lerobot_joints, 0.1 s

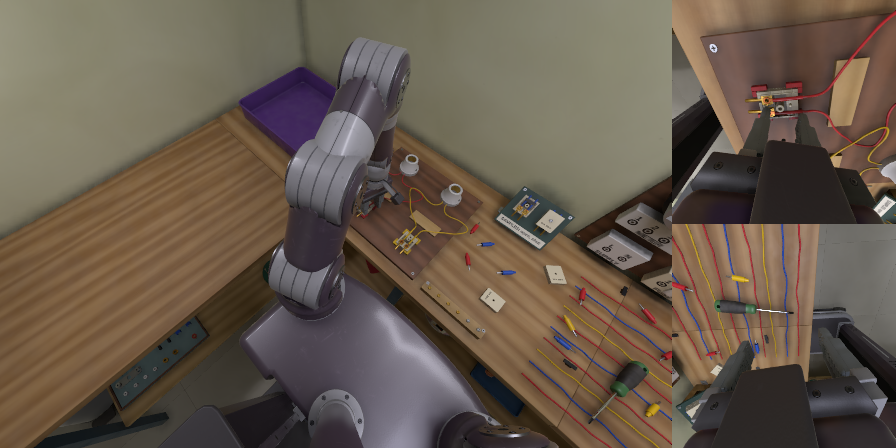R joints 40 7 36 91 0 45 42, 346 -429 171, 1 0 -100, -99 -13 -1, 94. L joints 20 31 27 106 9 16 44, 382 296 26, 1 -5 -100, 96 -28 2, 38. Torso joints 700. Base. Camera -15 45 744, 34 34 -88, 71 -70 0
{"right_j1.pos": 40.0, "right_j2.pos": 7.1, "right_j3.pos": 35.9, "right_j4.pos": 91.4, "right_j5.pos": 0.4, "right_j6.pos": 45.0, "right_j7.pos": 42.3, "right_grip.pos": 100, "left_j1.pos": 20.3, "left_j2.pos": 31.0, "left_j3.pos": 27.1, "left_j4.pos": 106.1, "left_j5.pos": 9.4, "left_j6.pos": 16.5, "left_j7.pos": 44.3, "left_grip.pos": 40, "t1.pos": 700.4, "forward.pos": 0.0, "left.pos": 0.0, "turn_left.pos": 0.0}

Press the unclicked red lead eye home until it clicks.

{"right_j1.pos": 39.8, "right_j2.pos": 7.1, "right_j3.pos": 35.8, "right_j4.pos": 91.3, "right_j5.pos": 0.3, "right_j6.pos": 45.2, "right_j7.pos": 42.6, "right_grip.pos": 100, "left_j1.pos": 20.5, "left_j2.pos": 32.3, "left_j3.pos": 28.1, "left_j4.pos": 105.1, "left_j5.pos": 11.4, "left_j6.pos": 15.4, "left_j7.pos": 42.1, "left_grip.pos": 40, "t1.pos": 699.5, "forward.pos": 0.0, "left.pos": 0.1, "turn_left.pos": 0.0}
